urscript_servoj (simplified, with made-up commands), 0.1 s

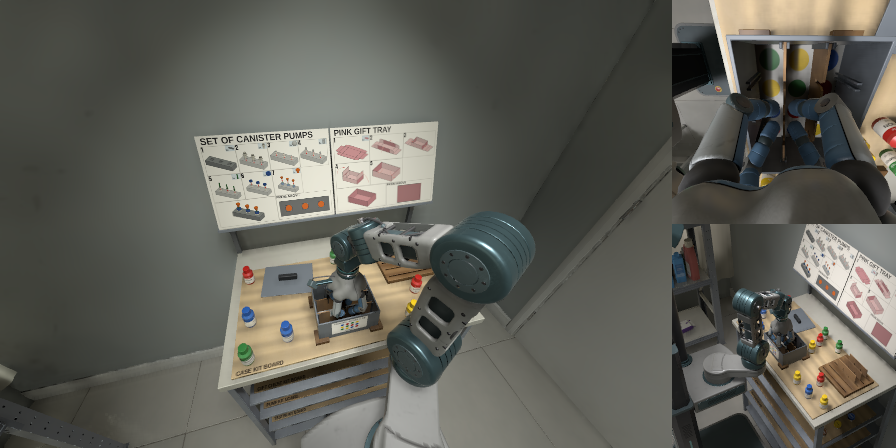R joints 30 -56 -11 139 -1 52 71, 411 26 84, 0 2 -100, 72 -69 -1, 24, tips 0 -21 158, 22 0 158, 0 22 157, -22 0 157. Torso joints 578. Base. Camera 25 144 704, 78 -18 -60, -22 -97 0
servoj([0.5242, -0.9834, -0.1945, 2.4289, -0.0230, 0.9008, 1.2425])
rq_move(217)
set_thumb([0.000, -0.021, 0.158])
set_index([0.022, 0.000, 0.158])
set_middle([0.000, 0.022, 0.157])
set_ring([-0.022, 0.000, 0.157])
set_torso([0.578])
set_base([0.000, 0.000, 0.0000])

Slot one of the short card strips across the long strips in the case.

servoj([0.5239, -0.9794, -0.2650, 2.3568, -0.0285, 1.0429, 1.2457])
rq_move(218)
set_index([0.021, 0.000, 0.158])
set_middle([0.000, 0.021, 0.157])
set_ring([-0.021, 0.000, 0.157])
set_base([0.000, 0.000, 0.0004])
